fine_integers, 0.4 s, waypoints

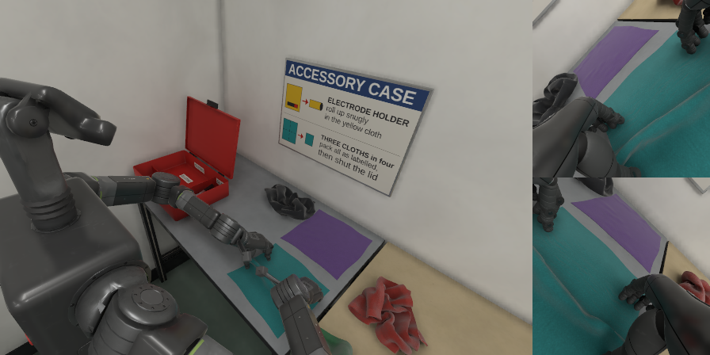R 416 -290 814, 1 1 -100, 100 5 1, 80, tips 15 -3 124, 21 91 126, 4 94 125, -12 89 122, -28 90 109. L 439 -93 816, 2 0 -100, -95 30 -2, 66, tips 14 -8 126, 20 -90 128, 4 -89 125, -12 -91 121, -27 -92 108. Base. Camera -5 -482 1559, 64 54 -55, 67 -74 5
41572,-29015,81425,21611,22712,222,8011,1465,-275,12449,2114,9096,12575,395,9377,12521,-1199,8905,12160,-2759,9028,10852,43879,-9332,81594,-18528,25232,-201,6646,1434,-807,12553,2040,-8985,12824,424,-8920,12493,-1247,-9086,12141,-2738,-9223,10813,0,0,0

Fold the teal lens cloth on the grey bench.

41500,-29090,81175,21603,22694,253,3899,1555,2687,12378,2112,7748,12576,397,8361,12518,-1299,8502,12160,-2763,8740,10946,43862,-9243,81257,-18532,25192,-200,6209,1455,-313,12385,2142,-9100,12537,425,-9019,12494,-1246,-9052,12241,-2738,-8910,10918,-16,4,0
